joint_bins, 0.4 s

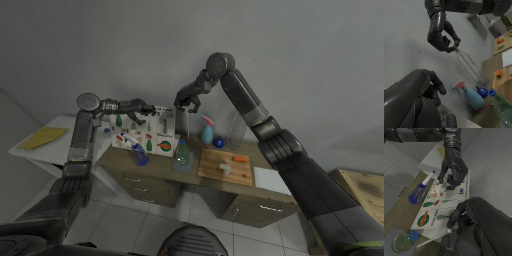R joints 72 1 -42 75 68 -91 -21, 504 86 361, 1 2 -100, 19 98 3, 6, tips 18 31 107, 18 61 108, 6 44 65, -10 42 59, -22 41 53. L joints 33 34 4 90 92 -86 -51, 502 256 305, 24 -47 -85, -34 78 -53, 23, tips 16 -20 106, 17 -74 107, 6 -44 74, -10 -40 66, -21 -39 59. Torso joints 343. Base. Head 7 44. Camera 80 12 689, 71 9 -70, 12 -99 0

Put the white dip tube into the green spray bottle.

128 120 124 127 123 132 134 7 128 128 128 128 128 128 128 128 128 128 128 128 128 128 128 128 128 128 128 128 128 128 61 128 128 128 128 128 128 128 128 128 128 128 128 128 128 128 128 128 128 128 128 128
